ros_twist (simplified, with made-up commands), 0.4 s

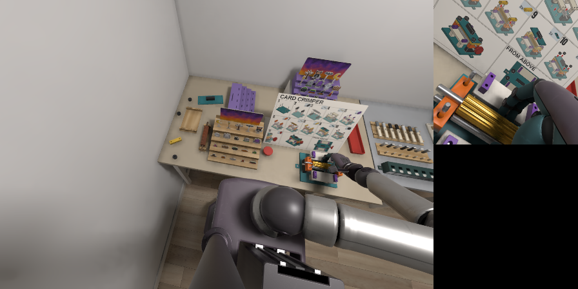R 366 -337 76, 0 3 -100, 100 3 0, 35, tips 15 21 125, 23 72 126, 6 72 125, -10 41 65, -22 39 59. Base. Camera 1 163 880, 42 8 -90, 19 -98 0

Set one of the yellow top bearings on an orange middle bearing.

twist: {linear: {x: 0.002, y: 0.014, z: 0.074}, angular: {x: 0.00, y: 0.00, z: 0.04}}
gripper: {position: 0.035}
thumb: {thumb_x: 0.000, thumb_y: 0.000, thumb_z: 0.000}
index: {index_x: 0.000, index_y: 0.000, index_z: 0.000}
middle: {middle_x: 0.000, middle_y: 0.000, middle_z: 0.000}
ring: {ring_x: 0.000, ring_y: -0.003, ring_z: 0.003}
little: {little_x: 0.000, little_y: 0.000, little_z: 0.000}
cmd_vel: {linear: {x: 0.000, y: 0.000}, angular: {z: 0.000}}
